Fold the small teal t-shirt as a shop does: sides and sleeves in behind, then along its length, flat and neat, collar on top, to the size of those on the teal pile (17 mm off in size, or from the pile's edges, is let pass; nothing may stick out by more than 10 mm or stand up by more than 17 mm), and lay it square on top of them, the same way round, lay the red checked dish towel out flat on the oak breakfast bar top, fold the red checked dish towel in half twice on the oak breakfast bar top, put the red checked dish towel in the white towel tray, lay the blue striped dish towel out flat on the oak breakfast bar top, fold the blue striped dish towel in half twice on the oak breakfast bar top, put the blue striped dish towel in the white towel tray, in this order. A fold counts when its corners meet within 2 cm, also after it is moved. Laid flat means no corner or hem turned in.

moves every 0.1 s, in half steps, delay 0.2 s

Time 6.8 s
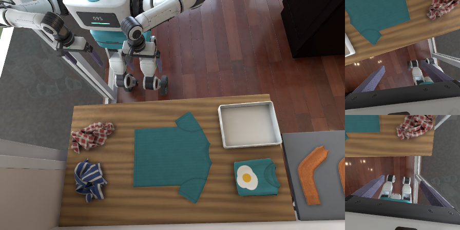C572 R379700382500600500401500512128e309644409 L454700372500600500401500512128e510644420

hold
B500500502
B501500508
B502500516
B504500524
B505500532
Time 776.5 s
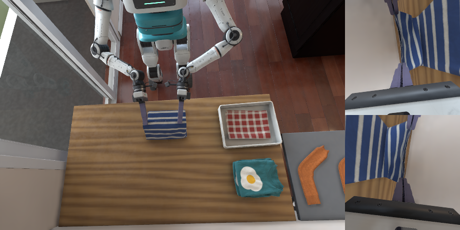C572 R447745314515534407501406466003e377726422 L493745315490534406499594534003e562702415

R500516520 L500518518
L499506506
hold
R500500498
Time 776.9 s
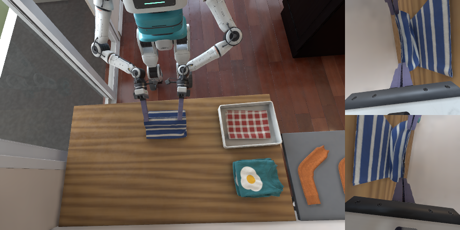C572 R447749319515534407501406466003e376728426 L493749320490534406499594534003e563705417

hold
hold
hold
hold
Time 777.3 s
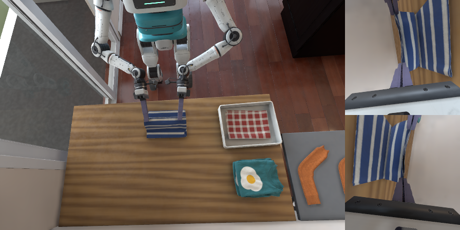C572 R447749318515534407501406466003e376728426 L493749320490534406499594534003e563705417

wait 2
R499512515 L499512515
R498524529 L500524529
R498528535 L499528533
R499528533 L499528533
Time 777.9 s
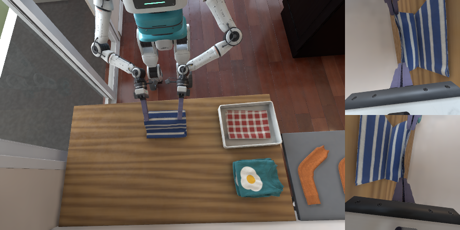C572 R447751320515534407501406466003e376729427 L492751322490534407499594534003e563705417

R499530531 L501530531
R501532531 L498532529
R500532529 L498530529e500512508
R500530529 L498530529
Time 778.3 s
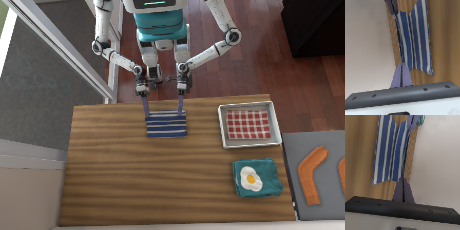C572 R446758329515534407501406466003e375732434 L492758330490534406499594534003e564711422

R499526525 L501526524
R498522519 L500524518
R499520515 L499520515
R499520515 L499518515
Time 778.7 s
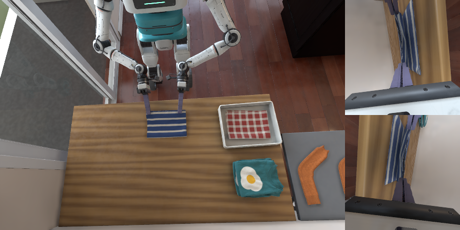C572 R446763333515534407501406466003e374734438 L492763335490534406499594534003e564713423

R500512510 L500512510
hold
hold
hold
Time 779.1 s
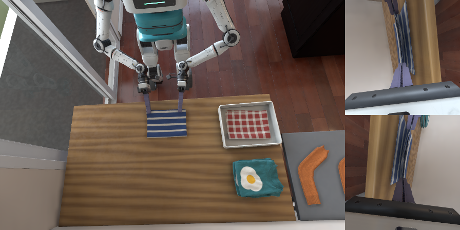C572 R446766336515534407501406466003e374736441 L492767337490534406499594534003e564715425

R500508502502500500500 L499506504502500500500
R499514506504500499500 L500514508504500499500
R500518510506500499500 L500518508506500499500
R500516508504500501500e498498498 L500516508
R499510504e499498496 L499510506502500502500
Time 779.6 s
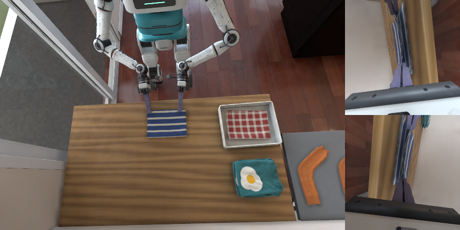C572 R446769337515536408501407464003e374736441 L492769338490536407499593536003e564715425

hold
R500502500502500500500
R500500500
hold
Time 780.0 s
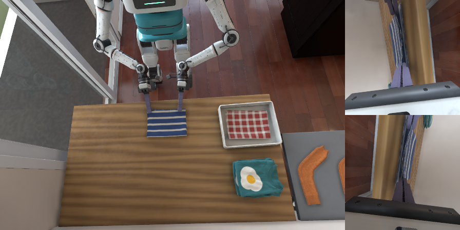C572 R446770338515537408501407463003e374736441 L492770339490537408499593537003e563716425

R500500500500500500510 L500498500500500500510
R500496498500500500508 L500496498500500500508
R500492498500500500519 L501492496500500500519
R499490496 L501490496
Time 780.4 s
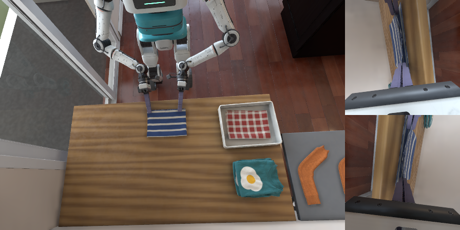C572 R446770338515537408501407462003e374735441 L492770339490537408499593537003e564716425

R501490496 L499490496
L500494498
R500498500
R500498510 L500500510
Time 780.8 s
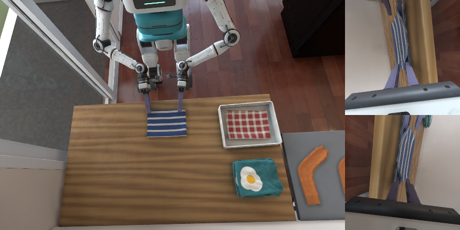C572 R446768337515537408501407462022e374735440 L492768338490537408499593537022e564715425

R498498519 L498498519
R499498523 L499498523
R499500523 L499500523
R498500521 L499500523e505498503
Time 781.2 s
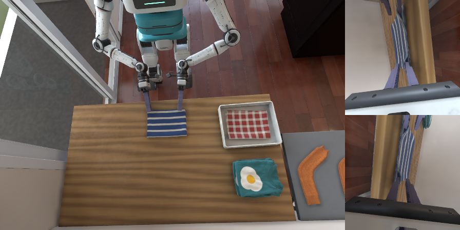C572 R446768340515537408501407462022e373735441 L492767341490537408499593537022e565715426

R499496523500500500492 L499496523502500500492
R502490526505500503500 L499490525505500497500
R505484530508498507486 L500484529509500494486
R507480529510496508500 L498480529511500493500
